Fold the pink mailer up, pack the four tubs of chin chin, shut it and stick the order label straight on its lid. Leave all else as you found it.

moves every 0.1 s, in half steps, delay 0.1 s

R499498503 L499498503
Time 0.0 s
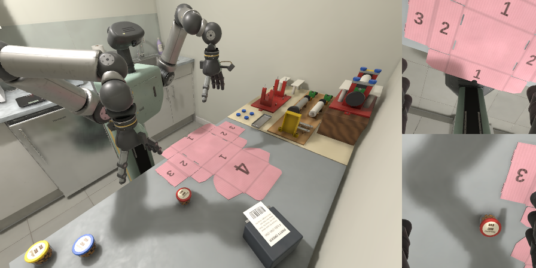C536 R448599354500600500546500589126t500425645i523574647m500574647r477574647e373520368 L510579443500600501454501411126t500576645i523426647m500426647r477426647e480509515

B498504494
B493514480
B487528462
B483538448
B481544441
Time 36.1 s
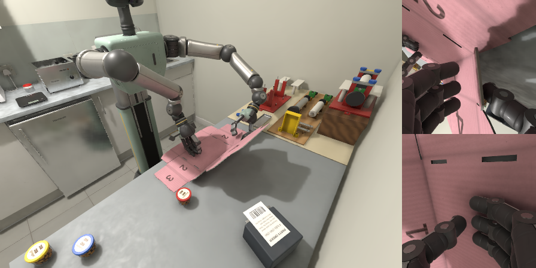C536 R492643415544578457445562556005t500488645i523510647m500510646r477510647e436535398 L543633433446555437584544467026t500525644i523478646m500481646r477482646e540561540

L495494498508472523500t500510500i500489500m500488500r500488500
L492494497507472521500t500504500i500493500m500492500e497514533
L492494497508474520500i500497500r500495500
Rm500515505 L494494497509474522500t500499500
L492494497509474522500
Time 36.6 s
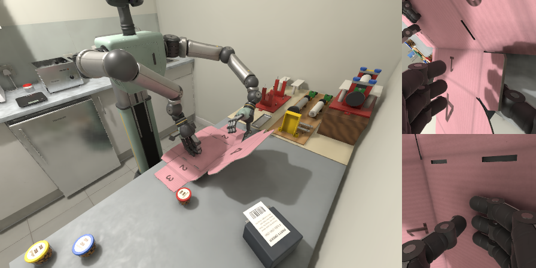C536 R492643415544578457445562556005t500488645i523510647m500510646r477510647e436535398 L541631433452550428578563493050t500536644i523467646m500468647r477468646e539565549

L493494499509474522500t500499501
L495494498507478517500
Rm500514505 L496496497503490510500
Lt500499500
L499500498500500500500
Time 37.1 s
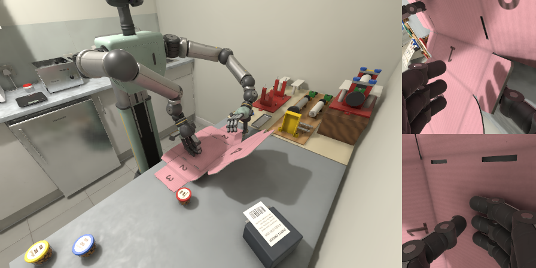C536 R492643415544578457445562556005t500488645i523510647m500510646r477510647e436535398 L540630433458548423567574509050t500535645i523467646m500467647r477467647e538568555

hold
Lt500499500
L489494501502500504500t500502500i500497500m500496500r500497500
L474484507507498510500t500507500i500494500m500493500r500493500
L461480507509498513500t500509500i500493500m500492500r500492500
L454482502508498511500t500509499
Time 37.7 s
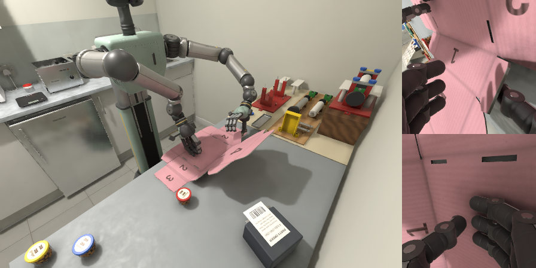C536 R492643415544578457445562556005t500488645i523510647m500510646r477510647e436535398 L538629433457548424564576511055t500537645i523465647m500465647r477465647e538568556

L451488492504500507500t500506499i500497500
L452494482502500504500
L455500474
L459506465t500499500
Rm500514505 L468512460t500498500
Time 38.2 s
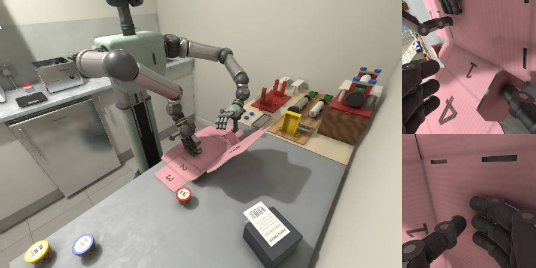C536 R492643415544578457445562556005t500488645i523510647m500510646r477510647e435535398 L525626431454549426560579515070t500547644i523460647m500459647r477459647e538569557

L477516456t500497500
L485516458
L492518463t500497501
L500514473t500497501
Rm500514505 L502506490
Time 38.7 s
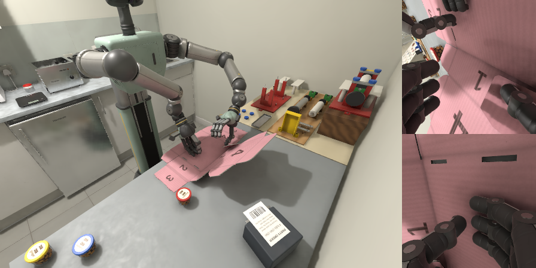C536 R492643415544578457445562556005t500488645i523510647m500510647r477510647e436535398 L520630421454549426560579515067t500544644i523460646m500459647r477459647e537573547

R497516499 L505494509t500498500
R497502499 L506482529
R497488499m500513505 L511474542e506476537
R496482502502504499500r500512504 L515476546
R496480502506512499500i500506501m500506502r500507502 L523480544t500501500
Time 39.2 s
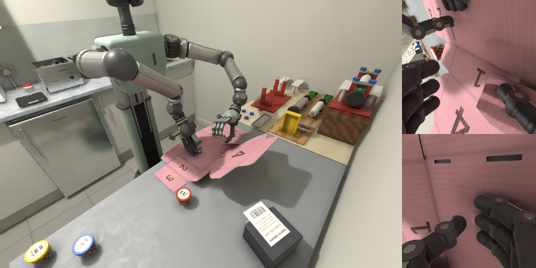C536 R492642415544579457445562556011t500488645i523517649m500516650r477517649e435534398 L522628425454549426559579515064t500541645i523460646m500459647r477459647e538570552

R498486496509522500500i500497499m500499499r500501501 L533486537
R503492492513530500500i500490497m500490496r500490497e505500504 L536494535503500501500t500497500i500503500m500503500r500503500
R503496492515534499500i500489497m500489496r500487496e504502503 L531504542511500503500t500493500i500507500m500507500r500507500
R503496492515534499500i500491497m500492496r500489496 L520510555520498508500t500490500i500510500m500510500r500510500
R501498493514532502500m500496498 L507514569528496510500t500488500i500511500m500511500r500511500
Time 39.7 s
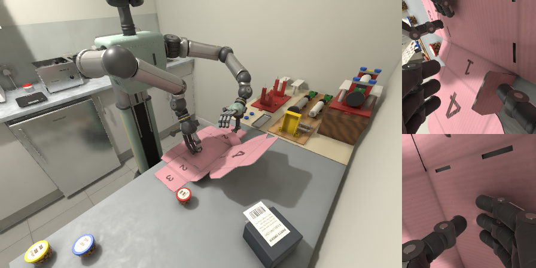C536 R493639414535583456459555573008t500488645i523515648m500514649r477516649e435532398 L531625436454551427559579518060t500540645i523462647m500462647r477462647e538566560

R501498493514532502500r500497499 L495516573528498510500t500488500i500512500m500512500r500512500
R501496493515534499500 L485514562519500510500t500497500i500502500m500502500r500502500
R503496492515534499500 L476512553512500510500t500490498i500505499m500505499r500505499
R502498490513532500500e500502500 L470510547507500510500t500498500i500502500m500502500r500502500
R503498492515532499500e503490505 L467510544505500509500t500497500i500502500m500502500r500502500
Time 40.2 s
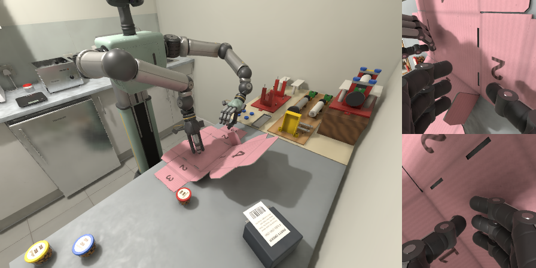C536 R493638412521589460485543589005t500488645i523510646m500511647r477510647e435534397 L530630454450560437550579535037t500528645i523473646m500473647r477473647e537562568

R503496492515532499500e504488507 L469510543504500507500t500491497i500505499m500506499r500506499
R503496492514532502500 L469510543504502507500t500499500i500502500m500502500r500502500
R500498491514532502500 L467510544505502509500t500496499i500502500m500502500r500502500
R500500491516534501500 L468508542505500509500t500504502i500499501m500499501r500499501
R500500491515534499500 L468510542505500509500t500503501
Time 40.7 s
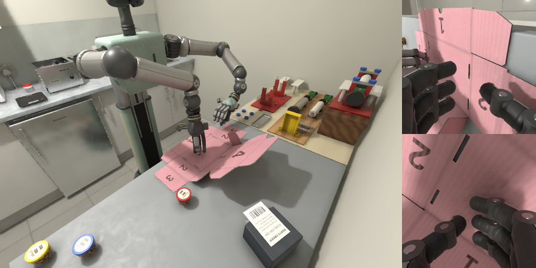C536 R494638410509594468513530594005t500488645i523510646m500510647r477510647e435533398 L521633466445558440544581538027t500522644i523477646m500477646r477477646e534562578

R500500491515534499500e498506496 L471512535504500507500
R501500493515532499500e500498500 L479518520
R503502492515532499500e500500500 L488522506501502502500
R503504492516534501500 L490526498
R500506491514532502500 L493520495
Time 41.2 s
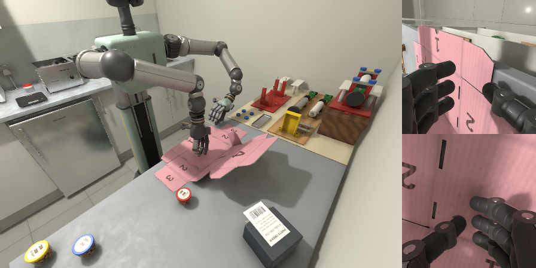C536 R495639408501598481543516589005t500488645i523510646m500510647r477510647e433535396 L515637473442556442540583540030t500524645i523477647m500476647r477476647e531563582

R498506492513532500500 L496510497
R499506494513530500500
R500510496513526500500
R500514496509518500500 Lt500503501
R499518498
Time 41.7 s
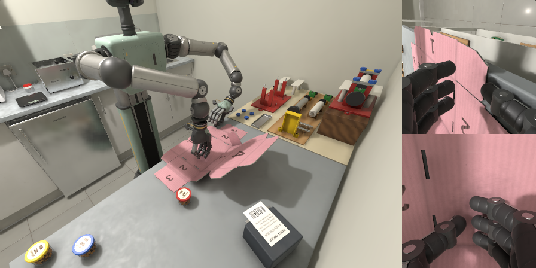C536 R496641406497600495567506574005t500488645i523510646m500510647r477510647e432540394 L515640473441556442540583540028t500522644i523477647m500476647r477476647e532564581

R496522502 Lt500504502
R496522500 Lt500505502
R496520497
Rt500501500i500501501 Lt500505501
Rm500501501r500502501 Lt500505501
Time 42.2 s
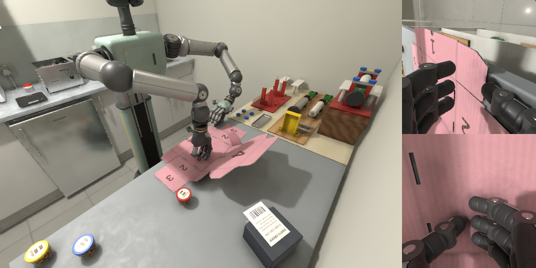C536 R496644406497600496569505572004t500487645i523509646m500509646r477509646e432542394 L515640473442556442540583540029t500523645i523477647m500476647r477476647e532564581

hold
R494520497500500500500
Rt500502500 Lt500506501
Ri500502502r500503502
R496524497m500502502 L495500494t500507501
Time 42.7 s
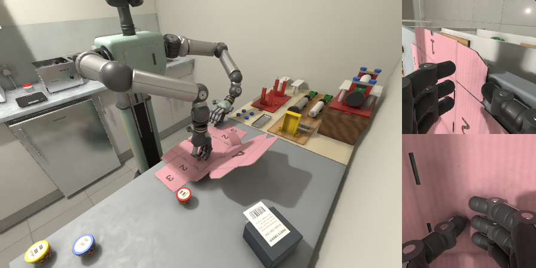C536 R496644406497600497570504572004t500488645i523509646m500509646r477509646e432543394 L515640473441556442540583540029t500523645i523477647m500476647r477476647e532564581

R496530497 L485500485
R494534497i500503502r500504502 L481500481
R494536497t500503500 L485502483t500506501e504498491
Ri500504502m500503502r500505502 L488500486
Rt500503499 L488498486
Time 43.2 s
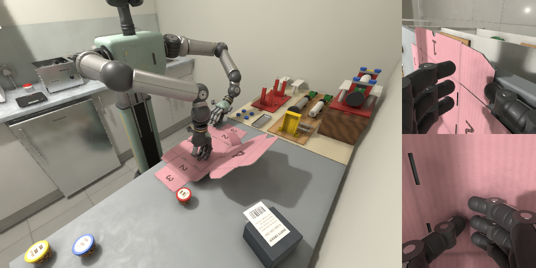C536 R496644406497600496570505572004t500487645i523508646m500509646r477508646e433543394 L513639472442557442540582541033t500527645i523477647m500476647r477476647e532564580

Rt500504499r500506502 L489494488t500502502
Ri500505502m500504502 L489488488
L489484488t500498501
Ri500505503m500504503r500507503 L488482486t500494500
Ri500506503m500504503 L488480486t500491499
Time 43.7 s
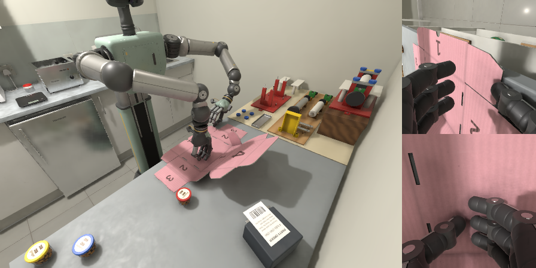C536 R496644406497600496570505572004t500487645i523509646m500509646r477509646e433543394 L512637471442558442540581542041t500535647i523477647m500476647r477476647e532563580

Rt500505499m500505503 L487480484496500502500t500488498
Rr500507503 L485480481t500486498
Rr500508503 L484480479t500484497
Ri500507503 L486480478t500484497
Rm500506503 L483482475t500483497
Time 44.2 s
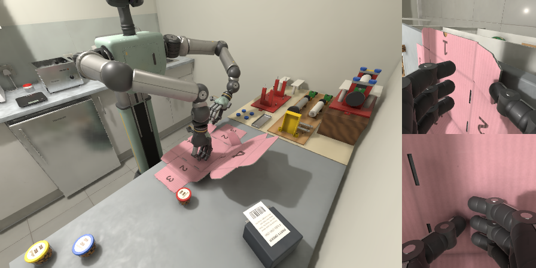C536 R496644406497600496570505572004t500488645i523508646m500509646r477509646e432543394 L511632470443559442540581543037t500531646i523477647m500476647r477476647e532562581

Ri500508503r500509503 L482486473t500486497
Rt500505499i500508504m500507504 L482490473
Ri500509504 L484492477t500499501
Rr500509504 L486492482t500505503
L492492489t500509503
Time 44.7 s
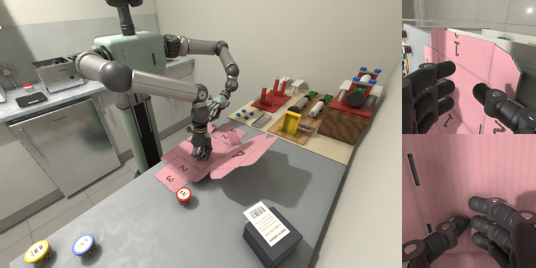C536 R496644406498600497570504572003t500489645i523509646m500509646r477509646e432543394 L507628466442557442540582541020t500514642i523477647m500476647r477476647e533561579

Ri500509504m500507504 L497494495t500509502
Rt500502500r500510504
Rt500501500i500511504 L499500498t500505501
Ri500511505m500509504r500511504
Rt500500501i500512505
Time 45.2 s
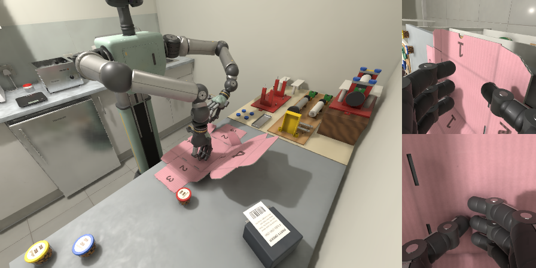C536 R496644406498600497570504572000t500491644i523508646m500508646r477508646e432543394 L506627465442557442540582540029t500523645i523477647m500476647r477476647e533562579

Rt500499501m500509505r500512505 L501500497
Rm500510505 L503500496
Rt500498501i500513505
Rt500497500r500513504
Ri500514505
Rt500496501m500511505
Rr500514505 L502500499
R494530501t500497501i500515506m500512505 L510502520505498497500
